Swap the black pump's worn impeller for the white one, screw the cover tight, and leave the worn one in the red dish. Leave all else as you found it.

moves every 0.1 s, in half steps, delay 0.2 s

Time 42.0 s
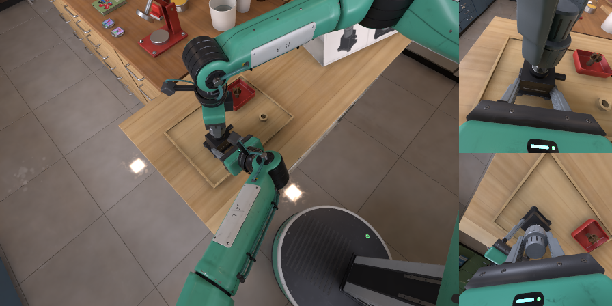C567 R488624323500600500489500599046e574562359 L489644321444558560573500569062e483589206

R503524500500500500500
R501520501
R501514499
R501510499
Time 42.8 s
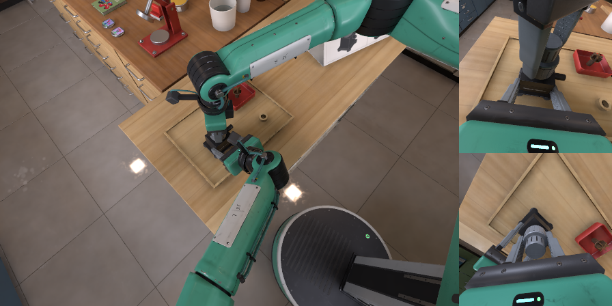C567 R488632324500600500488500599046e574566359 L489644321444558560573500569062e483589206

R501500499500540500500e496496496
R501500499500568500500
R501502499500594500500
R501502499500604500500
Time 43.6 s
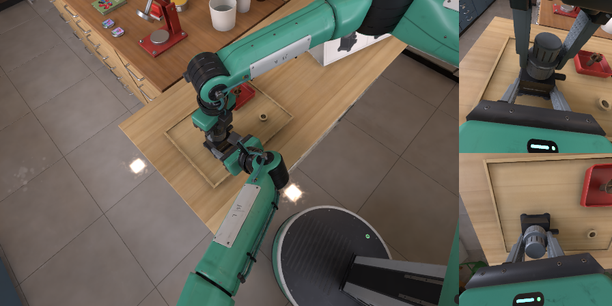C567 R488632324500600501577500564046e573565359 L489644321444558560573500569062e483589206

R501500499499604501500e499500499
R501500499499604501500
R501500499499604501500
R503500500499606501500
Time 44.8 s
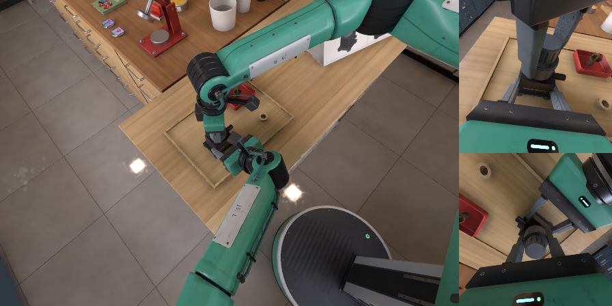C567 R488633324500600500485500401046e573564359 L489644321444558559573500569062e483589206

R503500497499604501500
R503500497499604501500
R503500497499606501500
R501500499499604501500
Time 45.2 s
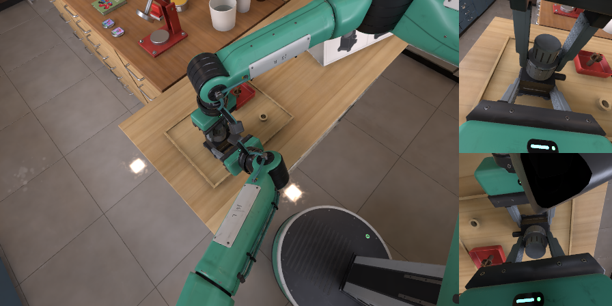C567 R488633324500600501418500443046e573564359 L489644321444557559573500569062e483589206

R501500499499604501500e494496497
R501500499499606501500
R501500499499600501500
R501500499499582501500
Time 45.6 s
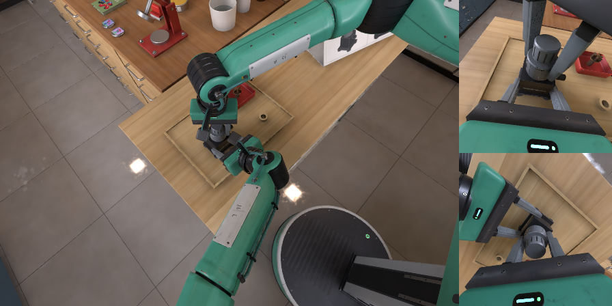C567 R488633324500600500402500520046e573563358 L489644321444558560573500569062e483589206

R501500499500560503500
R501500499500532503500
hold
hold
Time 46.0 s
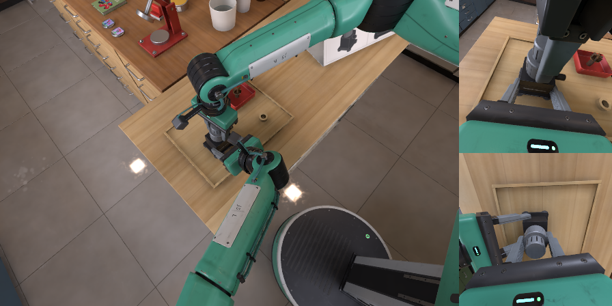C567 R488633324500600500427500569046e573563358 L489644321444557560573500569062e483589206

R501500499500500500510
hold
R501498499
hold
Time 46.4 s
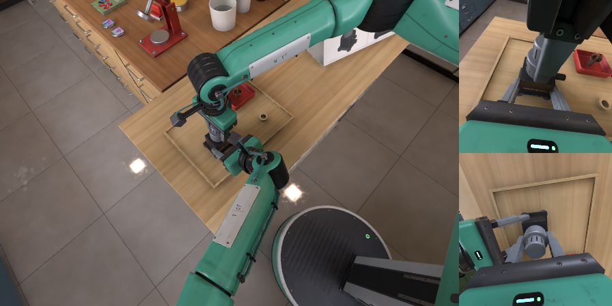C567 R488634324501600500429501570056e573563358 L489644321444558560573500569062e483589206

R501496499501494501500
R501498499501472501500
R501498499500446500500
R501498499500422500500
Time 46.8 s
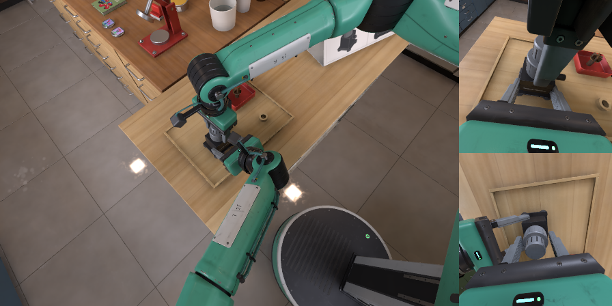C567 R488633324500600500427500569056e573563358 L489644321444558560573500569062e483589206

R501498499500404500500
R503498500501396501500
R503498500501394501500
R503498497500394500500
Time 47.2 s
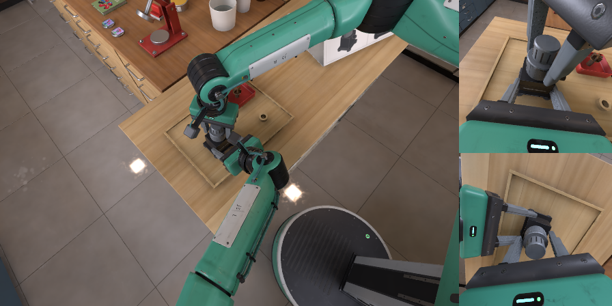C567 R488633324500600500400500509056e573564359 L489644321444558560573500569062e483589206

R503498497500394500500
R501498499501396501500
R501498499501396501500
R501498499500394500500
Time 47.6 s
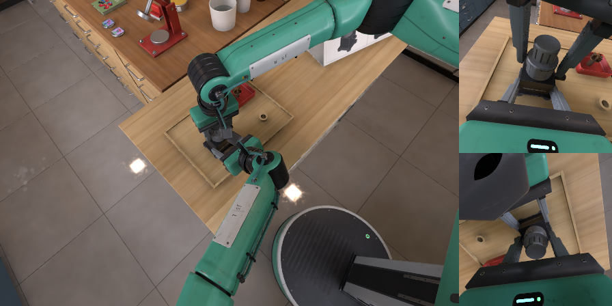C567 R488633323500600500419500441056e573564359 L489644321444558560573500569062e483589206

R501498499501394499500e499498496
R501498499501394501500
R501498499501396501500
R503500500500396500500 L501498499
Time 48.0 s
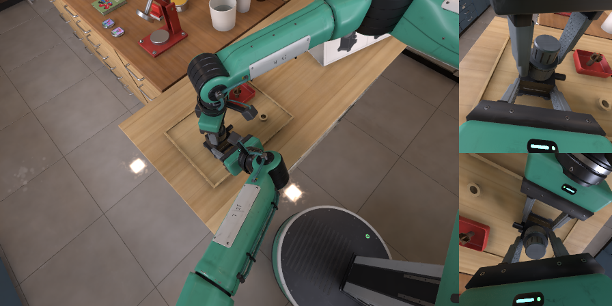C567 R488633323500600500496500400056e573564359 L489644321444558559573500569062e483589206

R501498499500396500500
R501498499501394501500
R503498500501394501500
R503498500501394499500
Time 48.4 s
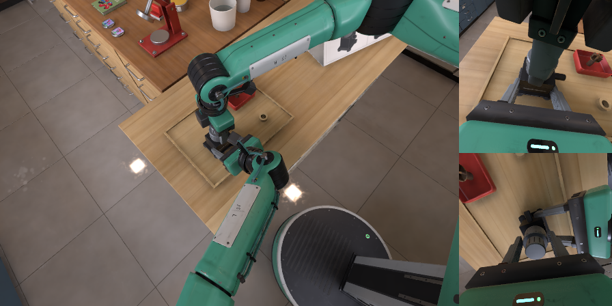C567 R488633323500600500570500428056e574565359 L489644321444558560573500569062e483589206

R501498499501400499500
R501498499500418500500
R501498499500440500500
R503498497500466500500
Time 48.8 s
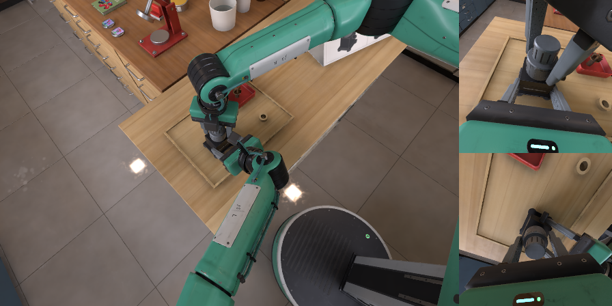C567 R488633324500600500600500497056e574565359 L489644321444558560573500569062e483589206

R503498497500488500500
R501498499500496500500
hold
hold
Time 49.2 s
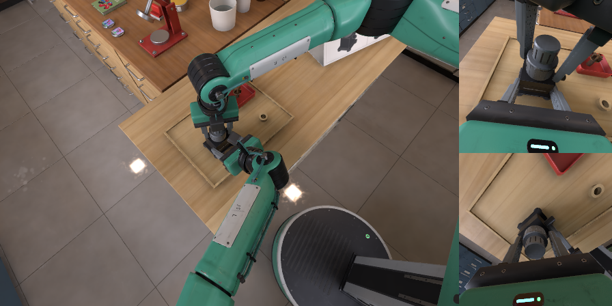C567 R488633323500600500598500519056e574565359 L489644321444558560573500569062e483589206

R503498500500500500478
hold
hold
hold
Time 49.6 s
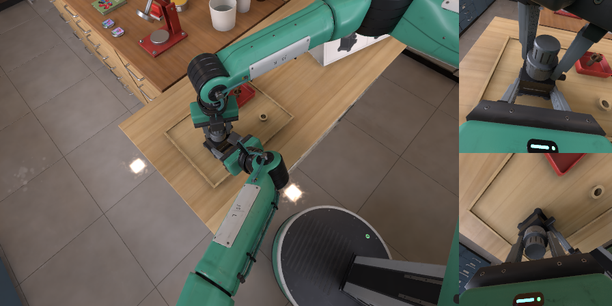C567 R488633324500600500598500520046e573565359 L489644321444558560573500569062e483589206

R501498499500506500500
R501498499500528500500
R501498499500552500500
R501498499500576500500
